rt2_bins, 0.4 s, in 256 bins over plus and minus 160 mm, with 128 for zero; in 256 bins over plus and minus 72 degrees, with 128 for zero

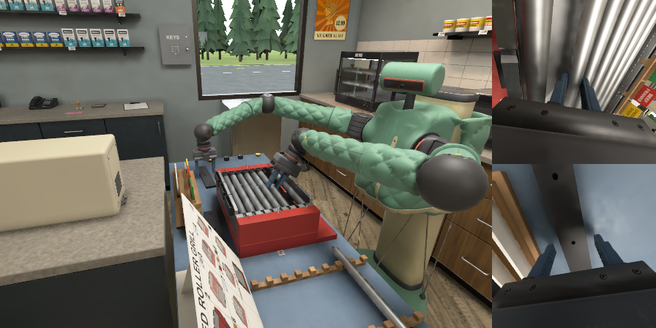R 890 -351 33, 0 1 -100, -100 -7 0, 70. L 689 57 128, 54 -1 -84, 84 0 54, 24. Base. Camera 1038 898 613, -26 -88 -40, -96 28 0

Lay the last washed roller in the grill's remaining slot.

0 128 128 128 128 128 128 93 128 128 128 128 128 128 164 128 128 128
